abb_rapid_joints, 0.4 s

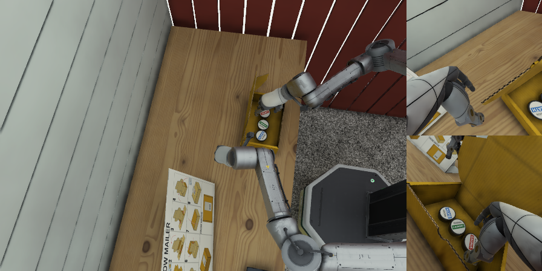R joints 14 46 -36 114 25 -57 32, 586 -262 50, 6 2 -100, 94 32 7, 45, tips 12 9 134, 16 93 135, 7 47 80, -11 44 72. L joints 72 28 -82 82 62 -58 74, 698 -30 119, -31 -17 -94, -95 13 29, 37, tips 12 -13 134, 16 -87 135, 7 -47 80, -11 -43 71. Torso joints 781. Base. Camera 659 328 1388, 13 -31 -94, -98 -18 -7
T_ROB_R: MoveAbsJ [14.3,45.9,-36.1,113.6,24.5,-57.5,32.4], vmax, fine, tool0;
T_ROB_R: g_MoveTo 44.7;
T_ROB_R: Set_thumb [11.8,8.9,133.8];
T_ROB_R: Set_index [16.2,92.5,135.0];
T_ROB_R: Set_middle [6.7,47.0,80.4];
T_ROB_R: Set_ring [-11.0,43.7,71.7];
T_ROB_L: MoveAbsJ [72.4,27.7,-82.2,82.1,62.4,-57.7,73.6], vmax, fine, tool0;
T_ROB_L: g_MoveTo 37.4;
T_ROB_L: Set_thumb [12.5,-13.5,134.1];
T_ROB_L: Set_index [16.5,-87.1,135.5];
T_ROB_L: Set_middle [6.6,-46.9,79.9];
T_ROB_L: Set_ring [-10.8,-43.4,71.1];
Set_torso [780.9];
Set_base [0.0,0.0,0.0];

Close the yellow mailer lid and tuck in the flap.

T_ROB_R: MoveAbsJ [15.1,43.6,-38.1,108.4,24.6,-56.9,31.4], vmax, fine, tool0;
T_ROB_R: g_MoveTo 45.6;
T_ROB_R: Set_thumb [12.1,8.1,133.9];
T_ROB_R: Set_index [16.2,94.0,135.1];
T_ROB_R: Set_middle [6.7,47.0,80.9];
T_ROB_R: Set_ring [-11.0,43.7,71.8];
T_ROB_L: MoveAbsJ [75.9,16.9,-79.6,62.5,74.3,-59.2,62.5], vmax, fine, tool0;
T_ROB_L: g_MoveTo 37.2;
T_ROB_L: Set_thumb [12.3,-13.0,134.0];
T_ROB_L: Set_index [16.5,-87.3,135.5];
T_ROB_L: Set_middle [7.0,-46.9,79.8];
T_ROB_L: Set_ring [-11.3,-43.4,71.0];
Set_base [0.2,0.1,0.0];
